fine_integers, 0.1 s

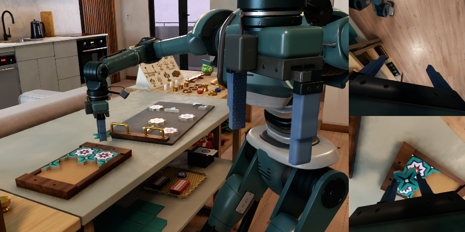R 425 -320 90, 0 -1 -100, 6 100 -1, 49. L 358 472 339, 0 0 -100, 0 100 0, 110. Base. Camera 589 792 479, -34 -89 -29, -93 36 -3
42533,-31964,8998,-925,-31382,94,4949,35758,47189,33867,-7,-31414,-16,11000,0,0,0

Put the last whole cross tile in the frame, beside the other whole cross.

47713,-28382,8398,-806,-31416,90,4379,35757,47190,33861,-7,-31415,-1,11000,-10,-10,0
